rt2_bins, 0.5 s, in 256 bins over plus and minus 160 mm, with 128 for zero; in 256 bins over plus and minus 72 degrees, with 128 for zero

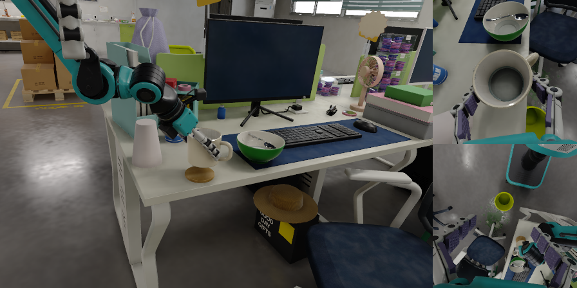R 431 -199 360, 0 0 -100, 0 100 0, 116. L 727 -3 83, 62 19 -76, 30 -95 0, 89. Camera 420 -658 420, 43 81 -41, 90 -44 7

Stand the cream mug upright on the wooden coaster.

0 128 128 128 128 128 128 0 125 128 107 128 128 127 92
